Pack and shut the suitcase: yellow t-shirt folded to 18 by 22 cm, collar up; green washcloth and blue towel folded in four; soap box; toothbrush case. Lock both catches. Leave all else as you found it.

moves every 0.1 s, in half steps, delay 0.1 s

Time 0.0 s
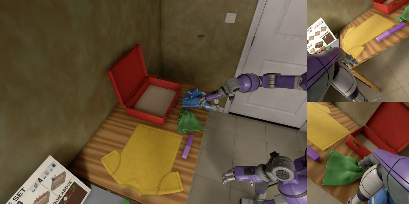C542 R584713466500600500404500528096t515488623i521606624m504606625r487607622e679674483 L589711343500600500596500472096t515512623i521394624m504394625r487393622e659705295

hold
B503501499
B511505498
B523510496
B536515495
B546519493
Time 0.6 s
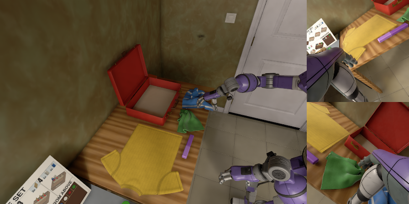C542 R577712466499600500404499529096t515488623i521606624m504606625r487607622e672674482 L581711343500600500596500471096t515512623i521394624m504394625r487393622e649705294

B554522491
B558524490
B562526490
B563526490
B561525490
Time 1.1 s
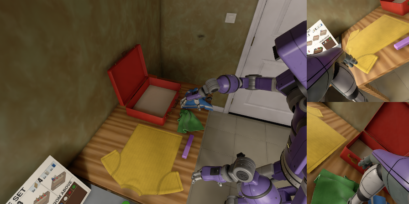C542 R547713467500600500405500533096t515488623i521606624m504606625r487607622e643674480 L547711343500600500595500467096t515512623i521394624m504394625r487393622e614705293

B556523491
B550520492
B541517493
B531513495
B521509497
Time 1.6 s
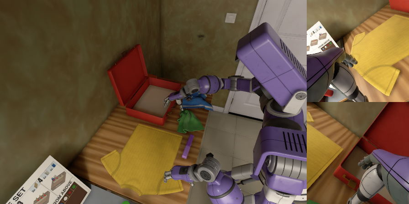C542 R523713468500600500406500535096t515488623i521606624m504606625r487607622e620674478 L520711345500600500594500465096t515512623i521394624m504394625r487393622e586705292

hold
hold
hold
hold
hold
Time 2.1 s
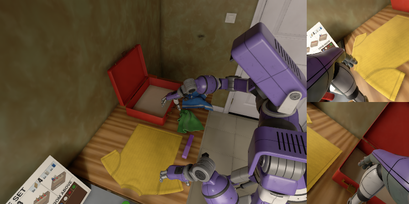C542 R522713468500600500406500535096t515488623i521606624m504606625r487607622e618674478 L518711345500600500594500465096t515512623i521394624m504394625r487393622e584705292

hold
hold
hold
R503498492500492500500t500505501i500495501m500494500r500495500 L502500504500506500500t500495501i500505501m500506500r500506500
R504498485500484500500t500511501i500489501m500489500r500489500 L502498506500514500500t500489501i500511501m500511500r500511500
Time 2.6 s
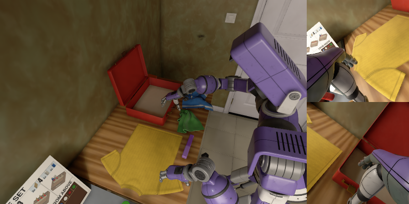C542 R522713468500600500406500534096t515489623i521604625m504605625r487605622e618674478 L518711345500600500593500463096t515511623i521396625m504395625r487395622e583705292

R507498480500478500500t500511501i500488501m500488500r500488500 L505498507500518500500t500489501i500512501m500512500r500512500
R507498480500478500500t500513500i500488500m500488500r500488500 L506498508500520500500t500487500i500512500m500512500r500512500
R508496477500476500500t500512500i500489500m500488500r500488500 L506498508500520500500t500488500i500511500m500512500r500512500
R508496477500474500500t500512500i500489500m500488500r500488500 L504496509500520500500t500488500i500511500m500512500r500512500
R509496476500474500500t500512500i500489500m500488500r500488500 L506496508500522500500t500488500i500511500m500512500r500512500
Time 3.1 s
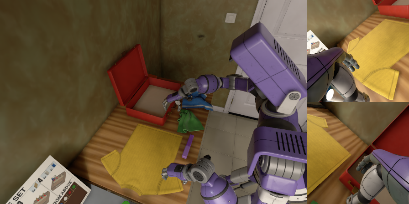C542 R524712462500600501401500511058t515510624i521583626m504583625r488583622e620672480 L519710348500600499584500446057t515490624i521417626m504417625r488417622e581703289

R509496475498472501500i500497500m500499500r500495500 L507498510502524499500i500503500m500501500r500505500
R510496472498470501500t500499500i500499500m500499500 L507498512502526499500t500501500i500501500m500501500
R509496470500468500500t500501500i500498500m500497500r500498500 L507498512500528500500t500499500i500502500m500503500r500502500
R511494469500466500500t500508499i500493499m500495499 L507496512500528500500t500492499i500507499m500505499
R510494467500464500500t500501500i500498500m500498500 L507496512500530500500t500499500i500502500m500502500
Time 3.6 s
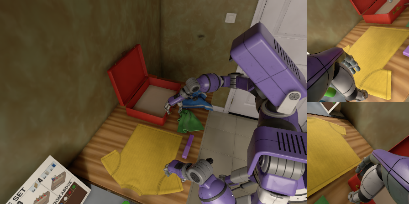C542 R526711455499600500401499486046t515517624i521577625m504578625r488578622e621670481 L521710350500600499571500429046t515483624i521423625m504422625r488422622e578701285

R512496467499464498500t500505500i500496500m500498500 L508496514500530500500t500495500i500504500m500502500
R511496465499462498500t500497500i500502500m500500501 L508496514500532500500t500503500i500498500m500500501
R511496465500462500500i500501500 L508496514502532499500i500499500
R511494465500462500500 L508496514502532499500
R512496467497464499500t500499500 L508498514500530500500t500501500
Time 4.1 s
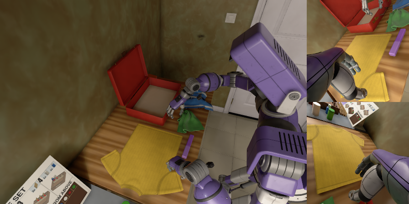C542 R529709446500600501411500454045t515517624i521577625m504577626r488577622e620669482 L523709354500600500548500412045t515483624i521423625m504423626r488423622e573698283

R512496467497464499500 L508496514500530500500
R511496469500466500500 L507496512500528500500e482496503
R511494469500466500500 L507496512500528500500
R510496472500468500500 L507498512500528500500
R508496473499472498500 L507498510500526500500
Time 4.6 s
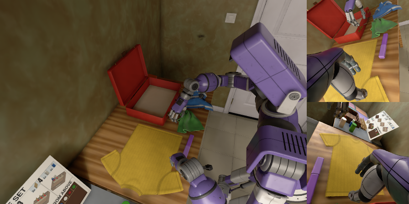C542 R532708438500600500429500429046t515517624i521577625m504577626r488577622e616669481 L525708357499600499524500403045t515483624i521423625m504423626r488423622e568696283

R508496473500472500500 L507498510502522499500
R509496475500474500500 L506498508502520499500
R508496479500476500500 L506496508500520500500
R507496480499478498500 L503496507500520500500
R507498480499478498500 L504498509500518500500
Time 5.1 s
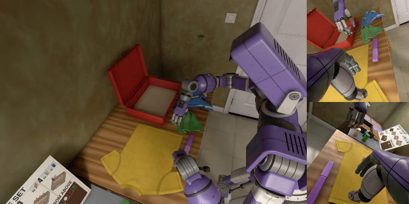C542 R534707432500600500447500415046t515517624i521577625m504577626r488577622e612670480 L527707360500600500505500400045t515483624i521423625m504423626r488423622e563695284

R505498482500480500500 L505498507500516500500
R504498489500488500500 L504498505500510500500
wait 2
R500500500
R500502500 L500502500
R502512499e500512500 L500512500499500498500e494502492
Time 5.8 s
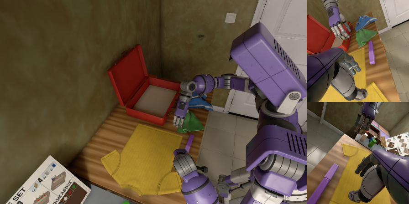C542 R535707429500600500455500411046t515517624i521577625m504577626r488577622e610671479 L527707361500600500498500400045t515483624i521423625m504423626r488423622e562694285

R502528499499500498500e498532501 L502528499e487506480
R502544499e496554502 L501542497499500498500e479516472
R502550499499500498500e496564502 L502548499e479522472
R500556500e497566499 L500556500e484526472
R500550500e496560502 L500550500500500500500e485528480
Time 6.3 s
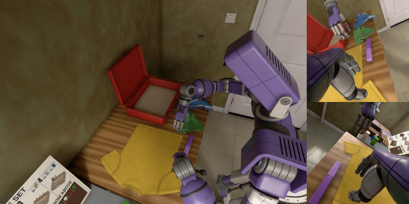C542 R536717429502600499455500411046t515517624i521577625m504577626r488577622e610684479 L528717360501600499498499400045t515483624i521423625m504423626r488423622e558698279

R500546500e496556502 L500548500e487530484
R498540501e497550503 L498540501e487528486
R498542501e496550502 L500542500e488528488
R500538500501500502500e496548502 L500538500e488530488
R500538500e498548501 L500538500e489528490
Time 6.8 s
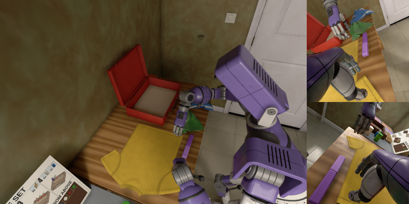C542 R535729429501600499455500411046t515517624i521577625m504577626r488577622e609697479 L528729360501600499498499400045t515483624i521423625m504423626r488423622e555706275

R500538500e498546501 L498538501e491526489
R498538501e496546502 L498540501501500502500e490524487
R498536501e496544502 L498536501e487522486
R498528501e494542502 L498528501e484518487
R500516500501500502500e496530502 L500516500e486506488
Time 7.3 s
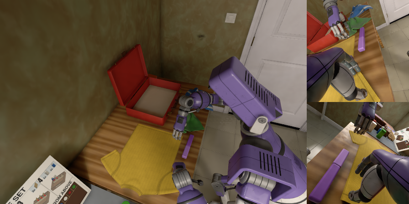C542 R535738429501600500455500411046t515517624i521577625m504577626r488577622e608709480 L527738361500600499497499400045t515483624i521423625m504423626r488423622e551712272

L500506500e492496491
R500500500 Le498494494
hold
hold
R497508499 L497506499
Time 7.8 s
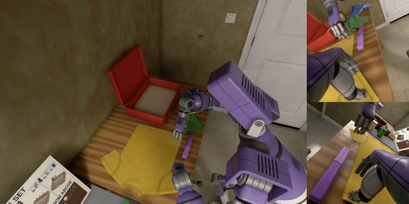C542 R535739429500600500455500411046t515517624i521577625m504577626r488577622e608710480 L527740361500600499497500400045t515483624i521423625m504423626r488423622e550711271

R494520496 L492512497
R491528495 L487516495503502501500
R491530493500498500500 L486514493
R493526494 L488508492
R497518499 L494500496
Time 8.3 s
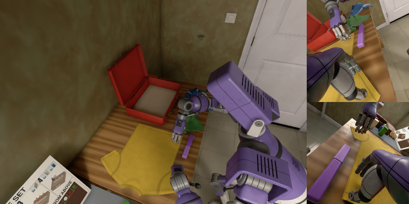C542 R533745428500600500456500410046t515517624i521577625m504577626r488577622e607713478 L525742359500600501497501400045t515483624i521423625m504423626r488423622e551711270

R498510501
R500506500
R500508500 L500502500
R500508500
R500508500
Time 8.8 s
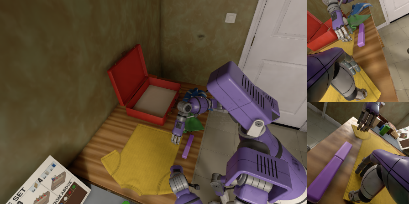C542 R533747428500600500456500410046t515517624i521577625m504577626r488577622e608714477 L524742359500600501497501400045t515483624i521423625m504423626r488423622e551711270

R500508500m500500499
R500508500 L500502500
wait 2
Rt500501500
Rm500500501
hold
Rt500501501i500501500
hold
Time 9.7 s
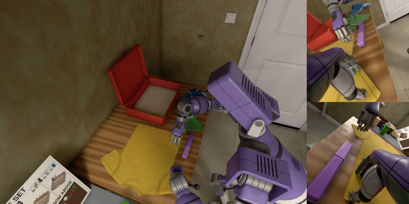C542 R533748428500600500456500410046t515516625i521577625m504577625r488577622e608714477 L524742359500600501497501400045t515483624i521423625m504423626r488423622e551711270

hold
Rt500502500 L500506500
L500510500
L499514503
L499516503
L500516500499498498500
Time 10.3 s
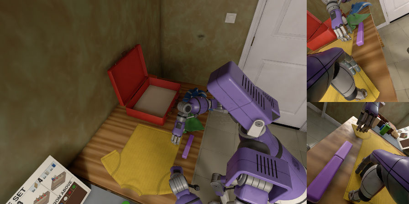C542 R533748428500600500456500410045t515517625i521577625m504577625r488577622e608714477 L524745359500600501497501400045t515483624i521423625m504423626r488423622e552712270

L500516500
L500516500
Rt500502499 L498512501498500501500
hold
L500504500
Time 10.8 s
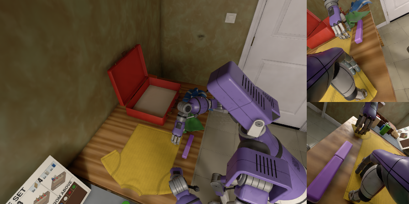C542 R533748428500600500456500410045t515517624i521577625m504577625r488577622e608714477 L524748359500600500498500400045t515483624i521423625m504423626r488423622e553713271

hold
hold
Rt500501500m499500500 Lm500500499
Rt500500501
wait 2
R499508498t500504500i500497500m500496500r500496500 L498504501t500496500i500504500m500503501r500504500
R498508496t500505500i500495500m501495500r500495500 L498506501t500495500i500505500m500504501r500505500
R498508496r500495500 Li500505500r500505500
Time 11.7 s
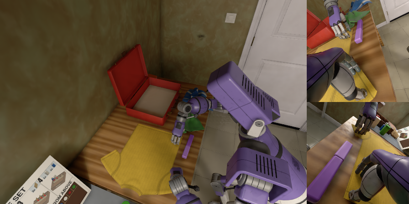C542 R533748428500600500456500410041t515518625i521574625m504574625r488574622e607714477 L524748360500600500498500400041t515481624i521426625m504425625r488426622e553713271

R498508494t500505500i500495500m500495500r500495500 Lt500496500i500505500m500505500r500505500
R498508494t500506499i500496500m500495500r500495500 Lt500496500i500505500m500505500r500505500
R498508494i500496500r500495500 Lt500496500i500505500m500505500r500505500
R498508494t500506500i500496500m500495500r500495500 Lt500496500i500505500m500505500r500505500
R498508494i500496500m500495500r500495500 Lt500496500i500505500m500505500r500505500
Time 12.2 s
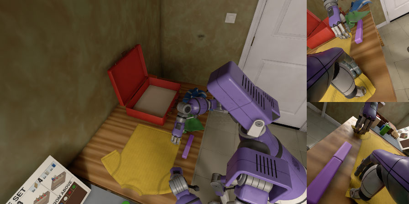C542 R532748427500600500456500410030t515523624i521568625m504568625r488567622e606714477 L524748360500600500498500400030t515477624i521432625m504431625r488433622e553713271

R498508496t500504500i500496500m500496500r500495500 Lt500496500i500505500m500505500r500505500
R498508496t501506500i500496500m500495500r500495500 Lt500495500i500505500m500505500r500505500
R498508494t501507500i500496500m500495500r500495500 Lt500495500i500505500m500505500r500505500
R498508494i500496500m500495500r500494500 Lt500495500i500505500m500505500r500505500
R498508494t501507499i500496500m500495500r500494500 Lt500495500i500506500m500505500r500505500
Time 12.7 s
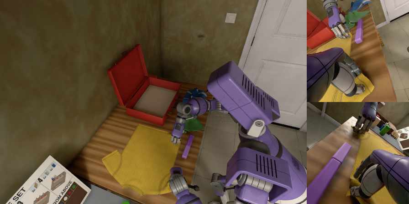C542 R532748425500600500456500410019t515527625i521562625m504561625r488559622e606715476 L524748360500600500498500400017t515471624i521439626m504438626r488441622e553713271

R498508494t500507499i500495500m500495500r500494500 Lt500495500i500506500m500506500r500505500
Rt500507500i500495500m500495500r500494500 Lt500495500i500506500m500506500r500506500
Rt500505500i500495500m500495500r500494500 Lt500495500i500506500m500506500r500506500
Rt500505500i500495500m500495500r500494500 Lt500494500i500506500m500506500r500506500
Rt501507500i500495500m500494500 Lt500494500i500507499m500506500r500505500
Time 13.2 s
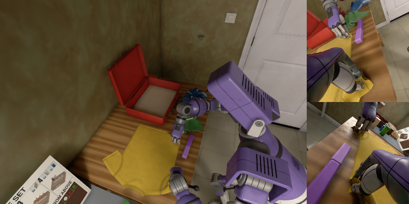C542 R531748425500600500456500410006t514534625i521555626m504555626r487549622e605715476 L524748360500600500498500400004t515465625i521447626m504445626r487450622e553713271

Ri500494500m500494500 Lt500493499i500506498m500506499
Rt501508499i500494499m500493499 Lt500496499i500504499m500502499r500502499
Rt501506499i500495499m500497499 Lt502483494i499511496m500505497
Rt502520494i499490496m501494497 Lt503471487i498518492m501509495
R501510502t504532487i498483493m501490495 Lt505463482i497523489m501511494
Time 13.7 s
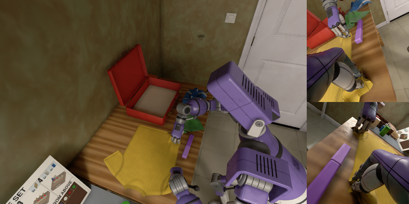C542 R531747424499600500456500410001t515536626i521552626m504552626r488547622e605715476 L524748359500600500497500400000t514463625i521449626m504448625r487452622e553713271

Rt505540480i498478489m501487493 L499506498
hold
hold
hold
R499502503498502496500t505539481 L497492499499500498500
R499496503498502494500 L496476500
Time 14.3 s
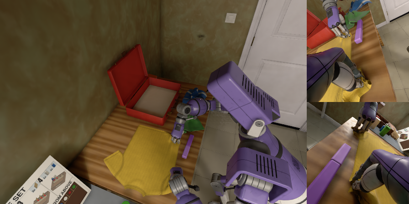C542 R531747424500600500456500410000t514537625i520552626m501551626r488547622e605715476 L525748359500600500497500400000t514462625i521450626m503449625r487452622e552713271

R497488503497500493500 L492464501498500496500
R495484504499500492500 L492460501t506465482
R493480503499502492500 L488460503498500496500
R493480503497502493500 L485458504498500496500
R491480504496500491500 L480456509498502494500
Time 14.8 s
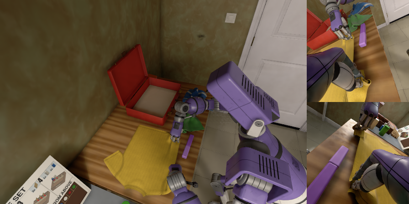C542 R530743425507600497455501411000t514537625i520552626m501551626r488547622e601714476 L522737360503600499497499400000t513461624i521450626m503449625r487453622e546711273

R487478506495500489500 L472452512497502493500
R483480507495500489500 L465454515496500491500
R482480508495500489500 L458456518496498491500
R480482509496500486500 L454462520496500491500
R478484509496500485500 L451466519497500493500
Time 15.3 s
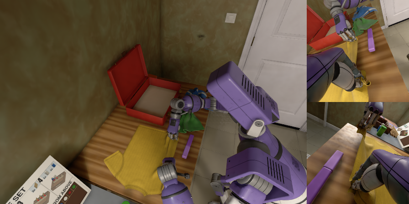C542 R527739426516599494455501411000t514537625i520552626m501551626r488547622e593711474 L514727363510599496497496400000t512461624i521450626m503449625r487453621e534709284

R475488508493500483500 L450474519497500493500
R478494509493500483500 L448482520497500493500
R480498509494500485500 L450490521497500493500
R480500509496500486500 L456496519497500493500
R482500508497500488500 L459500516497500493500
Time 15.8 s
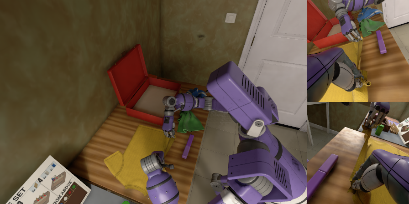C542 R522736428530595488455502410000t514537625i520553626m501551626r488547622e584709471 L501722368518598493496493400000t512461624i521450626m503449625r487453621e525707295

R483500507496500491500 L461502515498500494500
R485502506496500491500 L463504516498498494500
R485502506496500491500 L467504514
R491502504 L479502507499500498500
hold
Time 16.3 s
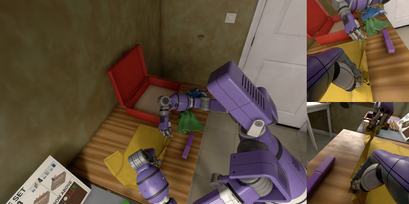C542 R518736430538591485456503410000t514537625i520553626m501551626r488547622e578708468 L492722372523597491496492400000t512461624i521450625m503448625r487453621e521705303

L500500500
hold
hold
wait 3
R500500500
hold
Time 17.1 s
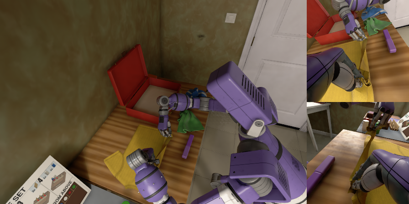C542 R518736430538591485456503410000t514537625i520553626m501551626r488547622e579708468 L492722372523597491496492400000t512461624i521451625m503448625r487453621e521705303

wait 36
R498508501498500496500 L494512502
R496514502499500494500 L489526505
R496518502499500492500 L485538506
R495518504496500491500 L483540507
R492520506496500491500 L481546511
R488520507496500491500 L476550510499498503500
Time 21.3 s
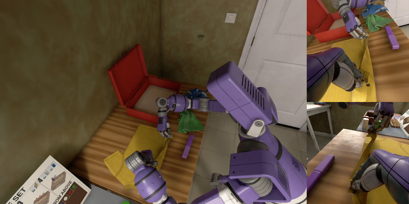C542 R517740430544588482456504410000t514537625i520553626m501551626r488547622e576708466 L489730374523597491496492400000t512461624i521451625m503448625r487453621e521707305

R486518508498500490500 L472550510
R483514507498500490500 L468544512
R480508509496500491500 L465534515501500502500
R478506509497500493500 L464524513502500506500
R479502511498500494500 L464516513
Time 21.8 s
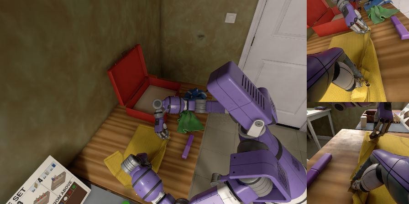C542 R513743432551583479456505410000t514538625i520553626m501551626r488547622e568705461 L481741377522597491497492400000t511461624i521451625m503448625r487453621e520708311

R482502510500500496500 L468512512502500504500
R489502505 L480508509
hold
L500500500499500503500
R501500502500500500500
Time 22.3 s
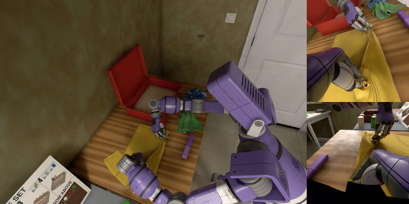C542 R510744434553582479456506410000t514538625i520553626m501550626r488547622e565702459 L476743379520598492497493400000t511461624i521451625m503448625r487453621e519707315

hold
hold
hold
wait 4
R506498498502500506500 L513486494
R513494494505498511500 L526474489501500502500
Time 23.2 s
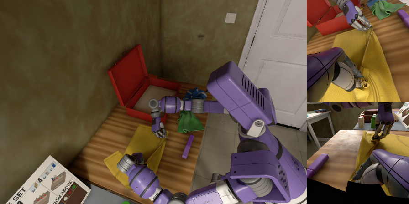C542 R510744434553582479456505410000t514538625i520553626m501550626r488547622e566703459 L476743379519598492497492400000t511461624i521451625m503448625r487453621e519707314

R518492492506498515500 L535468485502500504500
R520490491504500515500 L537468484
R522492491505500517500 L540470483503500501500
R524494490505500517500 L547476482503500501500
R528496488508500518500 L553484477502500504500
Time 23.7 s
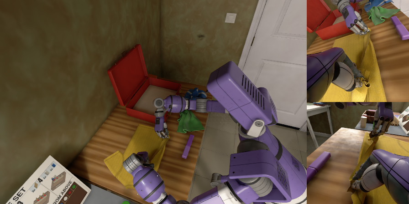C542 R515742431539591485456504410000t514538625i520553626m501550626r488547622e576708466 L487734375517598494497494400000t511461624i521451625m503448625r487453621e523709304

R529498487509500520500 L559492475502500506500
R534500488508500523500 L567498473503502507500
R535502485507500521500e555510526 L571502472503502507500
R535504485507500521500 L572506471503500507500
R533504486509500520500 L572508469505500507500
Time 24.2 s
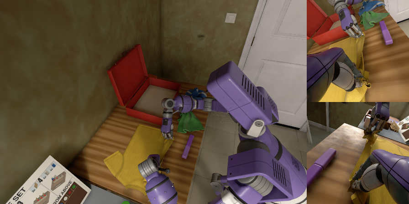C542 R522742429523597491455502411000t514538625i520553626m501550626r488547622e590711473 L501734369510599496497496400000t511460624i521451625m503448625r487453621e533712289

R531506487508500518500 L568510471505500507500
R528506488505500517500 L561514474503500507500
R524510490504498515500 L554524479502500506500
R521512493506498515500 L550532481502500506500
R518512492506500513500 L542538482502500506500
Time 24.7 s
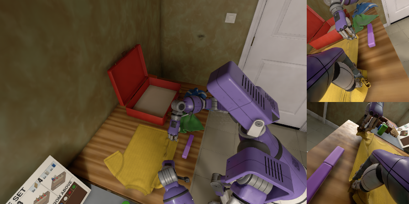C542 R529744426507600497456501410000t514538625i520553626m501550626r488547622e601713476 L518738362503600499497499400000t511461624i521451625m503448625r487453621e545711275

R515512494505500511500 L533536486502500506500
R509514496 L524540490
R506516498501500502500 L515538494
L506524498
R502504499
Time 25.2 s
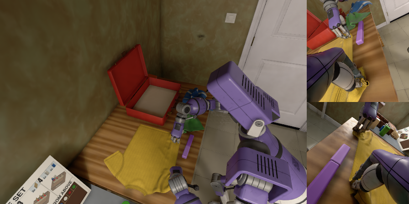C542 R531747425500600500456500410000t514538625i520553626m501550626r488547622e605714476 L524747360500600500497500400000t511460624i521451625m503448625r487453621e552711270

R502502499500500500500
hold
hold
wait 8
R503504501t505537482i499478490m503489494r500501500 L503504497t508468484i497519490m502509495r500499500
R505504502t503521491i500491496m502499498r499508500 L505504496t506484493i499504498m501499498r499491502
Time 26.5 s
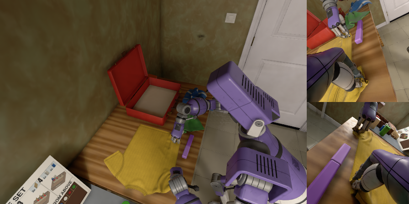C542 R531747425500600500456500410000t514538625i520553626m501550626r488547622e605714476 L524748360500600500497500400000t511460624i521451625m503448625r487453621e552711270

R508504503t501495498i501513501m502516500r499520502 L507504497t504508499i500484501m500489499r498477501
R510504502t500479499i501523500m501524500r499528501 L507504497t503523500i500476500m499478500r499474500
R510504502t500475499i500521499m502519499r500518499 L507502497t504526501i499477500m500479500r501483499
R508504503t500481500i500521497m502514499r501508498 L506502499t501520501i499476499m500485501r502490499
R506502504t500494500i500514497m502509499r501505499 L506502499t501512500i499483498m500491500
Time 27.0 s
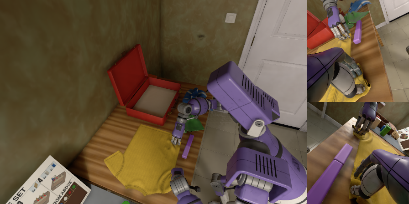C542 R533748425500600500456500410039t515519624i521572626m503573625r487573622e607714477 L526748359500600500497500400038t515481624i521429625m504426625r487427622e553711269

R506502504i500510498m501507500 L506502498i499488498
R508500503i500501501 L507502497
R508500503i500495502m500502501 L507502497t500499500i500500501r500501500
R508502503t500505500i500497502r500499500 L507502497t500489500i501507502m500502501
R508502503t501512498i500495500m500498500 L506502498t501480498i501512501m500505500
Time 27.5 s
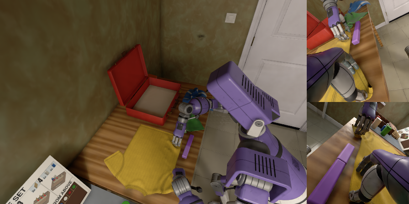C542 R535748426500600500456500410049t515517624i521581625m505581625r487577622e609713478 L528748358500600500497500400052t515485624i520415624m504421624r488424622e554710267

R508502503t501517497i500493499m500495499 L506502498t502473494i500516499m500508499
R507502501t501514497i500492499m500495499r500499500 L506502498t502480495m500507499r500502500
Rt500506499i500495500m500496500r500497500 Lt500493499i500506500m500505500r500505500
Rt500499501i500498501m500497501r500496500 L502500499t499504502m500503500r500507500
R501500502t500496502i500500501r500496500 Lt499507504i500499501m500502501r500506500
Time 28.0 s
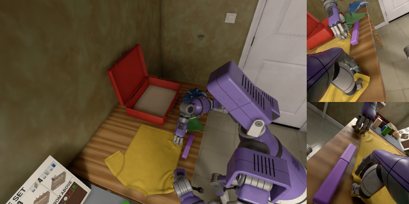C542 R537748426500600500456500410026t516534622i521574625m505575624r487574622e611713478 L529748358500600500497500400014t516460620i520431624m504429624r488428622e555709267

Rt500496501r500497500 Lt499506503r500505500
Rt500497501m499499500r500497500 Lt500505502m500501501
R500502500 Lm500502500r500503500
Rt500498501 Lt500503500
R500494500t500498501e500494500 L500494500e497486497
